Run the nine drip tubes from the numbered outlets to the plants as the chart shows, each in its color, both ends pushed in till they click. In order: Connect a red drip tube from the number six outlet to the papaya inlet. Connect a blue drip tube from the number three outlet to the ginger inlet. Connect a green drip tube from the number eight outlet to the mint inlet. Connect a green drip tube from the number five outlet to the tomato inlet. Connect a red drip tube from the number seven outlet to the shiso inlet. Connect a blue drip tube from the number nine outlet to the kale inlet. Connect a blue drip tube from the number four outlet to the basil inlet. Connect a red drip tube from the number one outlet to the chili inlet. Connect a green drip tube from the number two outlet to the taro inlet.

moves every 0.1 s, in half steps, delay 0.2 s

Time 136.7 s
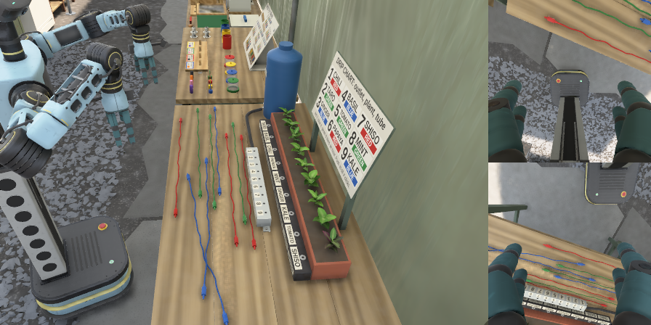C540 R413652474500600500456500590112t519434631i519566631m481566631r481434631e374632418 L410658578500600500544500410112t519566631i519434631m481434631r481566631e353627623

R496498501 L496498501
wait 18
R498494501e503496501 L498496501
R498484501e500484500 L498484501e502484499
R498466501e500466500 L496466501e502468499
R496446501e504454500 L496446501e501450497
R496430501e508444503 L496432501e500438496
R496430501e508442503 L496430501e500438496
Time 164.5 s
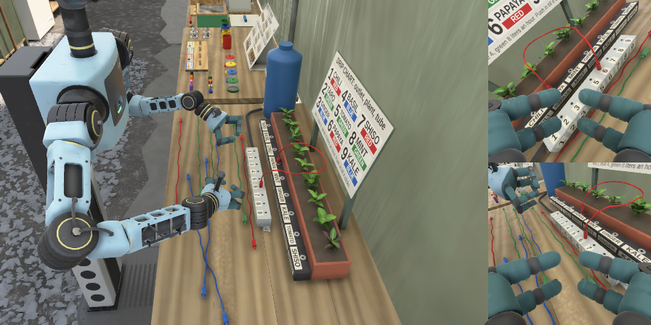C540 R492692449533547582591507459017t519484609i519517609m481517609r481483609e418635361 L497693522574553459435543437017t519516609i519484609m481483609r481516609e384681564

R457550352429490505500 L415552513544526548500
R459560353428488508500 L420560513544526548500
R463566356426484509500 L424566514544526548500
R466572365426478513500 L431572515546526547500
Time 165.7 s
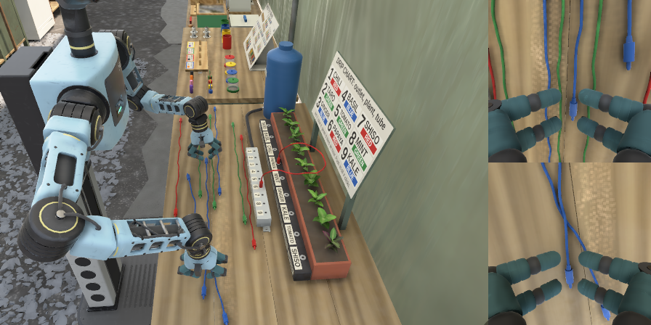C540 R479721399505599514600495497017t519484609i519517609m481517609r481483609e416631360 L470721526512599495401511489017t519516609i519484609m481483609r481516609e400679571

hold
hold
hold
hold
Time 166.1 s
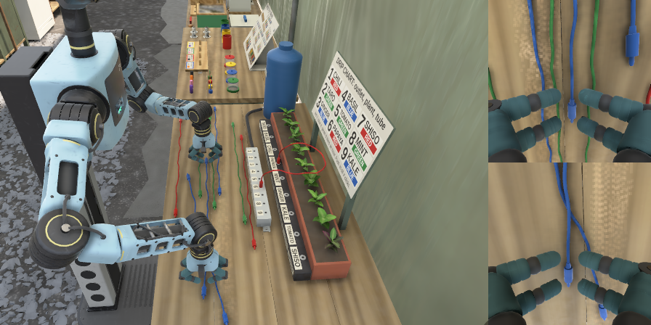C540 R479724398502600506600498502017t519484609i519517609m481517609r481483609e416637361 L470724527507600499401507492017t519516609i519484609m481483609r481516609e403680570

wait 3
L497502503
hold
hold
R499498503
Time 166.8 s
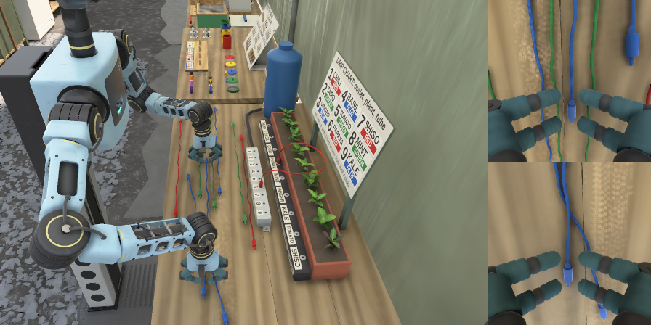C540 R479724398502600505600498502017t519484609i519517609m481517609r481483609e416638362 L470724527507600499401507492017t519516609i519484609m481483609r481516609e403680570

hold
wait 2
R496504501 L499520503501496508500
R496510500498500501500 L498540505499494515500
R496514500496500501500 L498548505499494515500
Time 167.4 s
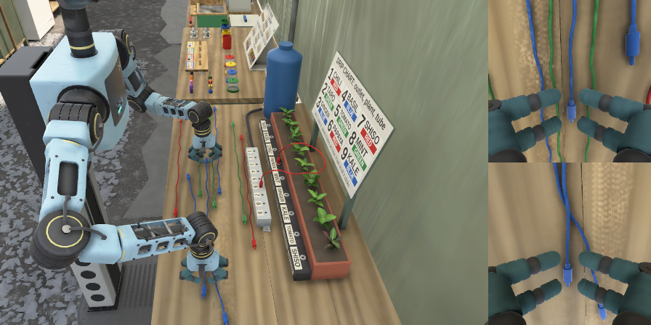C540 R479724398502600505600498502017t519484609i519517609m481517609r481483609e416638362 L470724527507600499401507492017t519516609i519484609m481483609r481516609e403680570

R497516499 L497542503
R496516501496500501500 L494528502
R496516500496500501500 L490516502
R496516500496500501500 L487506501
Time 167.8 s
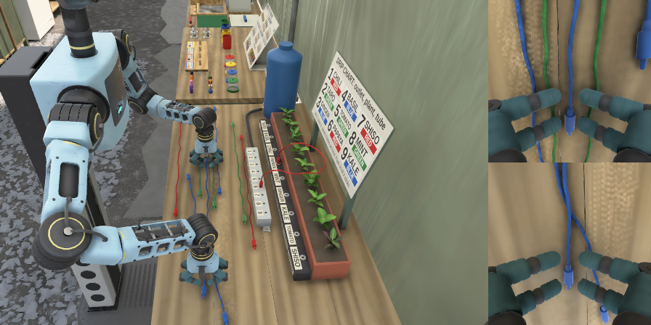C540 R479726397501600504600499502017t519484609i519517609m481517609r481483609e416640362 L470731527500600499401500490017t519516609i519484609m481483609r481516609e404680568

R497518499496500501500 L487504501
R498524501 L494504500
R498528501 L500504500
R496526501 L503506501
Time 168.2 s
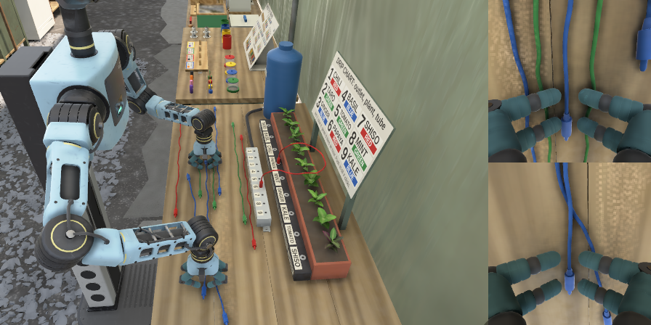C540 R478729397500600502600500502017t519484609i519517609m481517609r481483609e416642363 L468732527500600499401500489017t519516609i519484609m481483609r481516609e403680568

R498518501t500505500i500495500m500495500r500505500 L503506501t500495500i500505500m500505500r500495500
R498512501 L501506502
Rt500505500i500495500m500495500r500505500 L501506502t500495500i500505500m500505500r500500501
Rt500505500i500495500m500500501r500500501 L501506502t500495500i500505500m500505500r500502501
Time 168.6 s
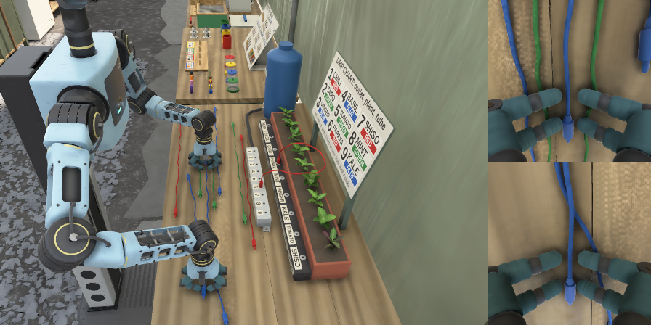C540 R478733397500600502600500502012t519486609i519515609m481514609r481485609e416646365 L468733527500600499401500489012t519514609i519486609m481485609r481515609e403680568

Rt500505500i500495500 Lt500495500i500505500m500499500
Rt500505500i500495500 Lt500495500i500505500m500499500r500502501
Rt500505500i500495500 Lt500495500i500505500
Rt500501499i500498499m500499500r500501500 Lt500495499i500505499
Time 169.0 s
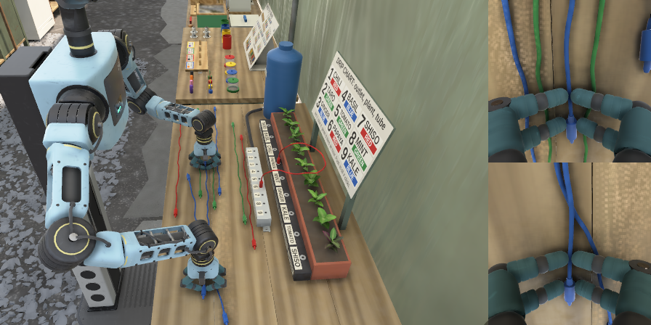C540 R478733397500600502600500502001t519492609i519509609m481513609r481487609e416646365 L469733527500600499401500489001t519508609i519491609m481489609r481515608e404680568

Rt500503497i500495496m500495497r500505497 Lt500499498i500502498m500502499r500499500
R498498501t500505495i500492494m500492495r500508495 L498498501t500497497i500506496m500506497r500496499
R498486501t500506496i500491494m500491495r500508495 L498486501t500495496i500508494m500508495r500493497
R498464501 L498464501t500494496i500509494m500508495r500492497
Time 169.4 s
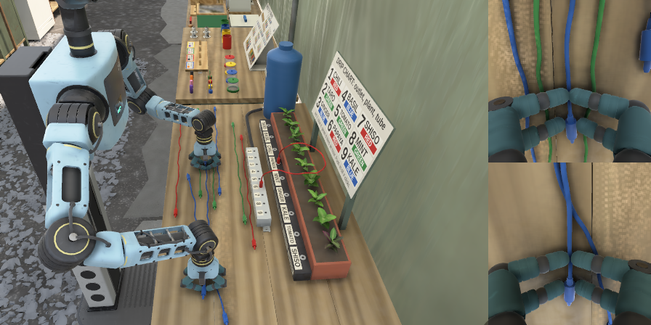C540 R478733397500600502600500502000t519492609i519509609m481512608r481488608e416646365 L469733527500600499401500490000t519507610i519492610m481488609r481515608e404680568

R499446503 L499448503
R497452503 L497454503
L497470503r500494496
R496486501
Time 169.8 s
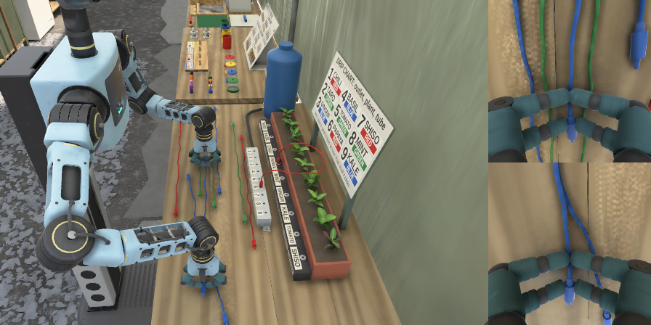C540 R478727397500600502600500502000t519493609i519509609m481511608r481488608e416642363 L469727527500600499401500490000t519506609i519493609m481490608r481513608e404680568

hold
hold
hold
hold
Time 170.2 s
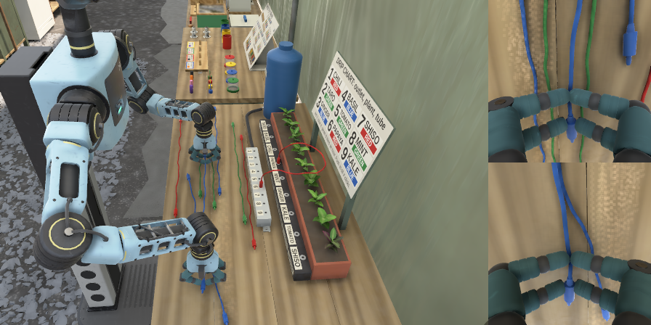C540 R478726397500600502600500502000t519493609i519509609m481511608r481488608e416640363 L469725527500600499401500490000t519506609i519493609m481490608r481513608e404680568

R501484502505504496500 L498486501499498498500
R501470504512508491500 L500472500499496496500
R505450509520512486500 L502456499497494493500
R508438514529514480500 L503444497496494489500
